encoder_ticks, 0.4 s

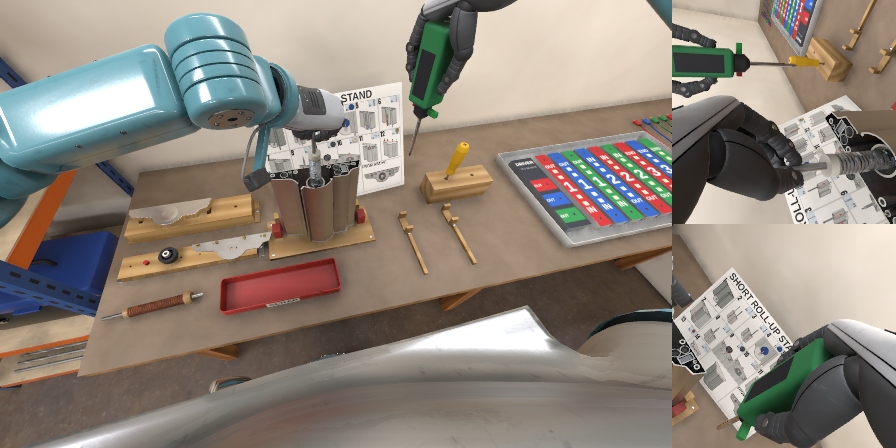R joints 94 61 -59 116 80 -87 35, 471 -253 427, 0 0 -100, 95 31 0, 36, tips 15 20 124, 25 70 125, 7 71 125. L joints 90 17 -78 111 48 -68 2, 481 -63 351, 61 7 -79, -14 99 -1, 0, tips 15 -40 124, 24 -57 125, 6 -53 125. Torso joints 360. Base. Camera 119 -17 623, 53 -13 -84, -24 -97 0
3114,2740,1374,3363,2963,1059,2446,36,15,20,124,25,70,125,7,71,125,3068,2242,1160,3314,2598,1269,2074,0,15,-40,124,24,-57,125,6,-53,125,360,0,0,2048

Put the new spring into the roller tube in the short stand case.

3116,2740,1375,3362,2964,1058,2446,21,18,51,114,21,54,120,6,55,119,2970,2257,1102,3308,2477,1330,2086,0,16,-47,122,22,-51,123,6,-52,125,360,0,0,2048
